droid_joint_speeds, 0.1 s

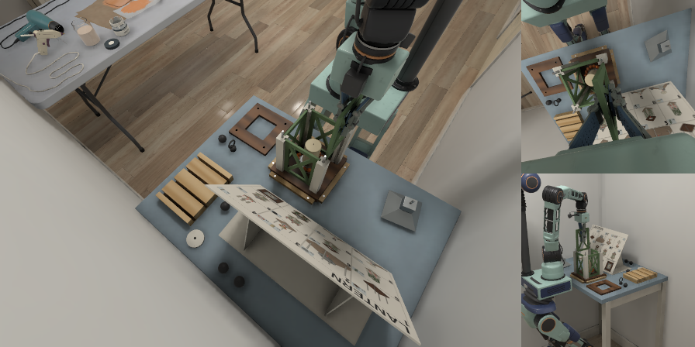R joints -69 -16 -40 117 -11 75 32, 323 108 255, 1 0 -100, -1 100 0, 5. Torso joints 283. Base. Camera 692 203 698, -33 -33 -88, -63 78 -6

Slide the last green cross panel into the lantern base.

[0.03, 0.06, -0.05, 0.16, 0.02, -0.21, -0.05, 1.00, 0.000, 0.000, 0.000, 0.00]
